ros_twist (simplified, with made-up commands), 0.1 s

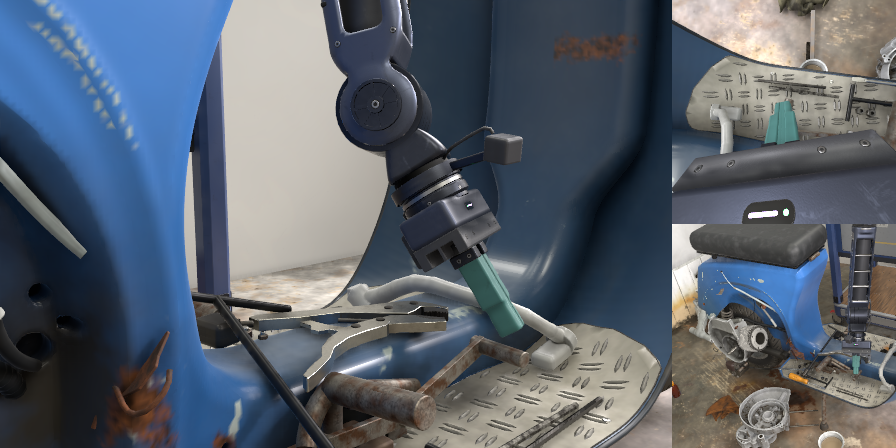R 192 -907 337, 19 -51 -84, -93 -36 1, 0. Camera -293 -1234 523, 64 75 -17, 76 -65 -1

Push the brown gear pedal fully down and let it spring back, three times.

twist: {linear: {x: 0.004, y: 0.001, z: -0.044}, angular: {x: 0.00, y: 0.00, z: 0.00}}
gripper: {position: 0.001}
